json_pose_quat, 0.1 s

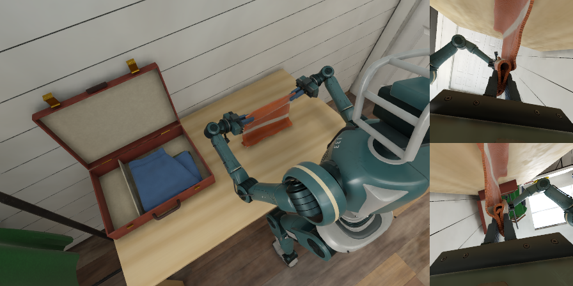R 503 -136 168, 1 97 -23, -100 3 5, 11. L 506 104 168, -1 -97 -23, 100 0 -5, 15. Base. Camera -37 514 1006, 51 -20 -84, -49 -87 -9
{"right": {"position": [0.503, -0.136, 0.168], "rotation": [0.430, -0.535, 0.573, 0.448], "gripper": 0.011}, "left": {"position": [0.506, 0.104, 0.168], "rotation": [0.427, 0.542, 0.566, -0.451], "gripper": 0.015}, "base": [0.000, 0.000, 0.000]}

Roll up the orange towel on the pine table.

{"right": {"position": [0.495, -0.136, 0.202], "rotation": [0.455, -0.537, 0.549, 0.451], "gripper": 0.008}, "left": {"position": [0.496, 0.105, 0.200], "rotation": [0.448, 0.545, 0.540, -0.458], "gripper": 0.010}}
